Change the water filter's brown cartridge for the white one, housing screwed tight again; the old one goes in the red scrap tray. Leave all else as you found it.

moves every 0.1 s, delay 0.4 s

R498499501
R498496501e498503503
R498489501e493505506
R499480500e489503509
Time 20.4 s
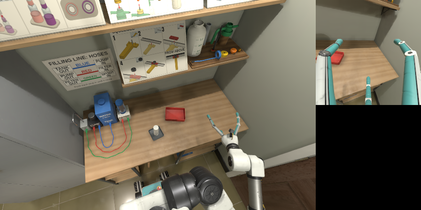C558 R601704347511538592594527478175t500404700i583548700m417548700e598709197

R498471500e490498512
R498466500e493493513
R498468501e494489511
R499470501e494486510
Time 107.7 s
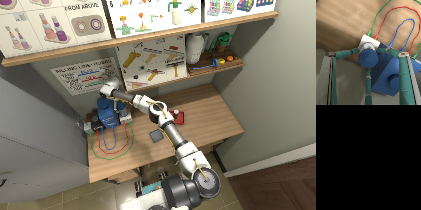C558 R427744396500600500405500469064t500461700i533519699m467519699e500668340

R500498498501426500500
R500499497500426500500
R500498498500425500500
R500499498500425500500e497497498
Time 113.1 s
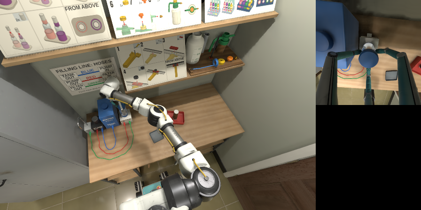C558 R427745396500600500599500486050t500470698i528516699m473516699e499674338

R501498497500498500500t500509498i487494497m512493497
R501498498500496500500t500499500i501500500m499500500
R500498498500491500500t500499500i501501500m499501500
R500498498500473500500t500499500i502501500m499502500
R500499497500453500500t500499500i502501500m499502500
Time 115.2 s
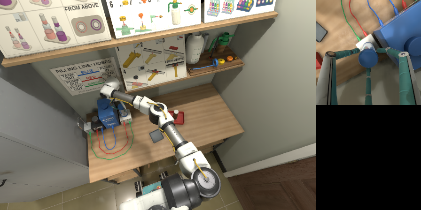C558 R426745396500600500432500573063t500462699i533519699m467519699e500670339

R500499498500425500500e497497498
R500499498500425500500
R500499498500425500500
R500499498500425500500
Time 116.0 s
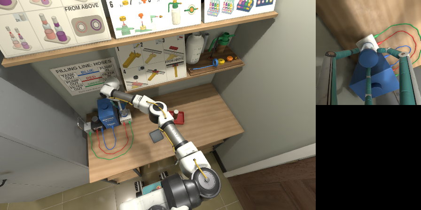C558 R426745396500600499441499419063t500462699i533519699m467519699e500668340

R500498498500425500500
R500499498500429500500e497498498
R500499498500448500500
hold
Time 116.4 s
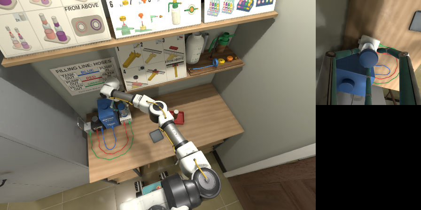C558 R426745396500600500520500402063t500462699i533519699m467519699e500667340

R499499498500488500500
hold
R500499498
hold
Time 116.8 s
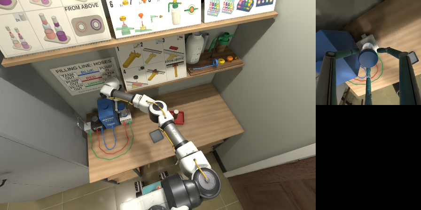C558 R427745396500600500576500435063t500462699i533519699m467519699e500666340

Rt500505500i496498500m504497500
R500498498500501500500
Rt500505500
R500499497500502500500t500505500i496498500m504498500
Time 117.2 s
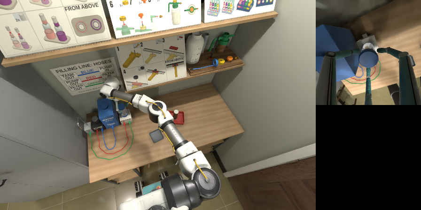C558 R426745396500600500582500443063t500462699i533519699m467519699e500666340

R500499497501503500500t500499500m500500501
R500499498501505500500t500507498i491495498m508495498
R500499498500517500500t500524493i471484490m528483490
R500499498500537500500t500539486i455475480m546473479
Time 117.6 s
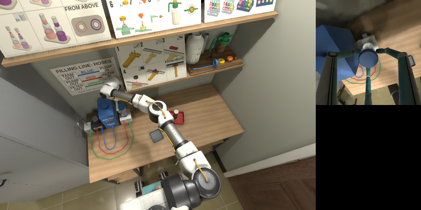C558 R426745396500600499582500443055t500466700i530517699m471517699e500666340

R500499498500556500500t500543484i449471476m551470475
R500498497500567500500t500541485i450472476m549469475e498501498
R501498497500571500500t500540486m548467476
R500498497500572500500t500539486i450473477m547467476
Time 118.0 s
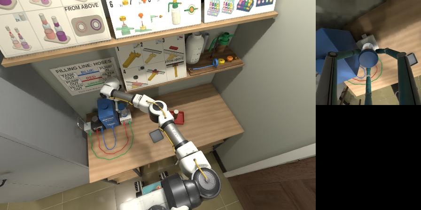C558 R426745396500600500578500438052t500467699i528516699m472517699e500666340

R500498497500572500500i451474477
R500498497500572500500e497502498
R500498497500573500500t500538487m547468477
R500498497501573499500
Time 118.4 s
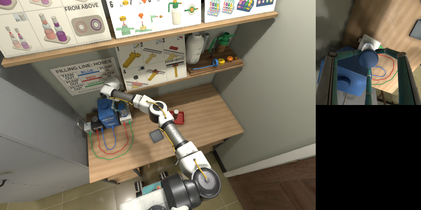C558 R427745396500600500514500401050t500469698i527515699m474518699e501667339

R500498497500573499500e494500497
R499498497500573500500
R500498498500573500500
R500498498501573500500
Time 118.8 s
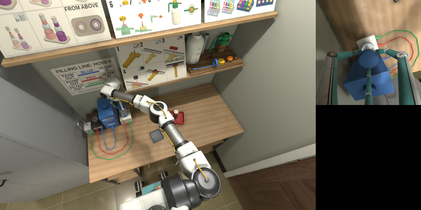C558 R427745396500600499447499415050t500469698i527516699m473517699e501668340

R500498498500572500500e495503498
R500498498500572500500i452474478m546467477
R500498498500573500500
R500498498500573499500e494500496
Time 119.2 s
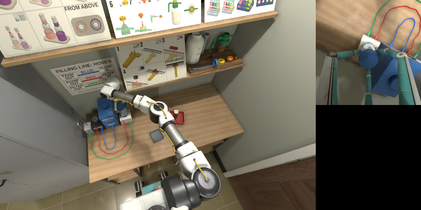C558 R427745396500600500401500490050t500469698i527516699m473517699e501668340

R500498498500573499500
R500498498500573499500
R500498498500573500500
R501498498500573500500
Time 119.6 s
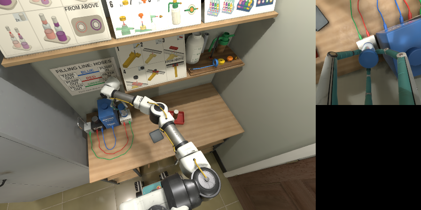C558 R427746396499600500417500556050t500469698i527516699m473517699e501670340

R501498498500572500500e496502497
R501498498500570500500
R501498498500563500500
R501498497500553500500
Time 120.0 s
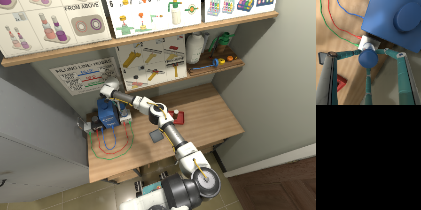C558 R426745396500600500494500600050t500469698i526516699m472517699e500670339

R500498497500545500500
R500498498500540500500i450477477m543465477
R499498498500532500500t500537488i448481478m539462478e495498497
R499498499500521500500t500536488i446486478m535459478
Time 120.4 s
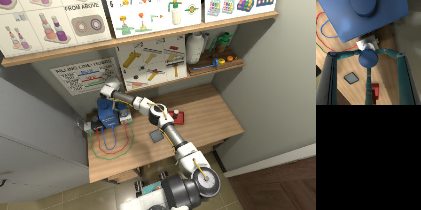C558 R427746396500600500563500578050t500469698i528514699m474518699e500672339

Rt500535489i446492480m530455479
Rt500534489i446496481m527453480
Rt501533490i447499483m524452481
Rt501532490i447501483m522450481
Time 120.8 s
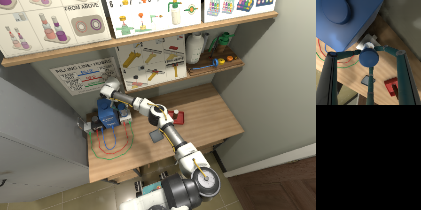C558 R427746395500600500588500547050t500469698i533506698m482524698e500673339

Rt501524494i459496488m521462487
Rt500508499i487499498m508489498
Rt500499500i501500500m500501500
R499498499501502500500t500499500i501501500m499501500
R499496499t500499500i501502500m498500500
R500486499500501500500t500499500i501502500m498499500
R500473498500502500500t500495500i504505500m493500500
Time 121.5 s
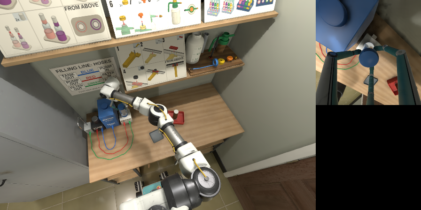C558 R426745396500600500590500544051t500469698i533506698m482525698e500672339

R501458495501500500500t500487500i506511500m483502500
R501451490502497500500t500481500i509515501m475502500
R504456479505489500500t500481501i512515501m478503501
R507467466508482500500t500484501i513513501m483503501e541498517
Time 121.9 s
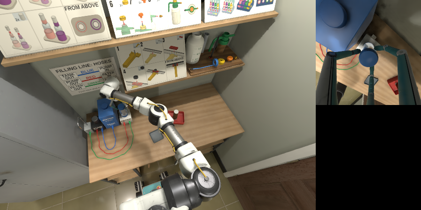C558 R426743396500600500591500542057t500465699i535507699m479527699e500672339

R510478456511476500500t500492501i509508500
R512484449512473501500t500497500
R512488446513471501500
R512489444513469501500
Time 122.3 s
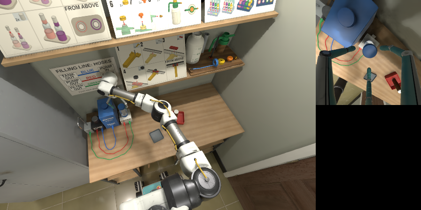C558 R427730393499600503588499547096t500444699i547524700m453529699e505668342

R512489445513469500500e538502507
R512489446512470500500
R510491455510475500500
R508494465507481500500
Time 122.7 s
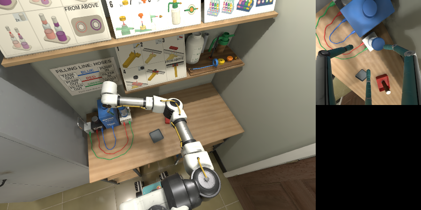C558 R430725381496599516574492567109t500439700i553530700m447531700e521670347

R505496478505488500500
R502497486503492500500
R500498492
hold
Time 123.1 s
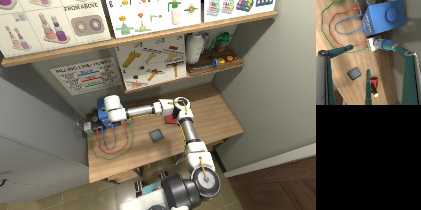C558 R433722365488595528548481586109t500439700i553530700m447531700e531671349

R500499497
hold
hold
hold
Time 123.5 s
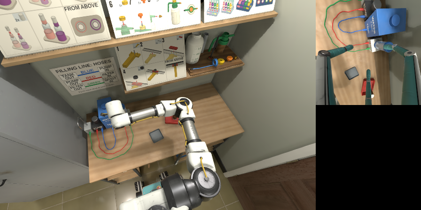C558 R434721360484594531538477590109t500439700i553530700m447531700e534671349

hold
hold
R499499499
R498499500
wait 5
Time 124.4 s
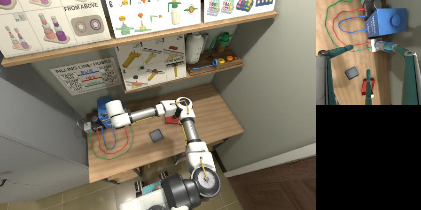C558 R434721360484594530538477590109t500439700i553530700m447531700e534671350

hold
hold
hold
hold
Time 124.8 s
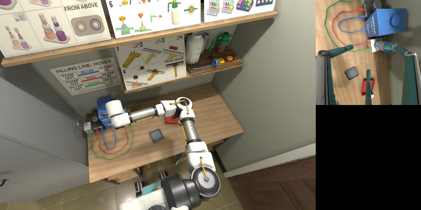C558 R434721360484594530538477590109t500439700i553530700m447531700e534671350

hold
hold
hold
hold
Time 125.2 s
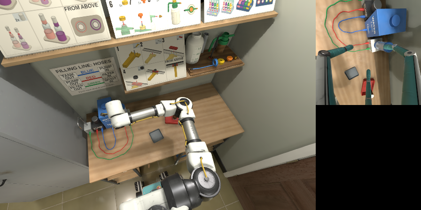C558 R434721360484594530538477590109t500439700i553530700m447531700e534671349

done
